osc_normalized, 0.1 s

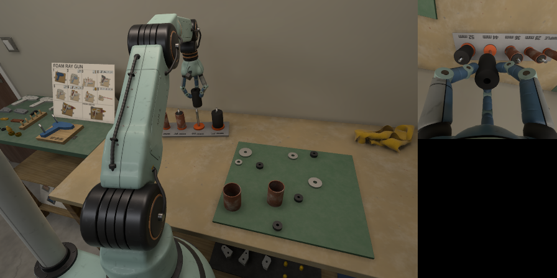R 633 114 199, -1 -1 -100, 30 95 -1, 36, tips 0 -26 146, 23 13 146, -22 13 146. Base. Camera -204 -253 664, 73 29 -62, 30 -95 -9

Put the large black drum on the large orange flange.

[0.007, 0.015, 0.001, 0.000, 0.000, 0.000, 0.70, 0.000, 0.000, 0.000, 0.000, 0.000, 0.000, 0.000, 0.000, 0.000, 0.000, 0.000, 0.000]
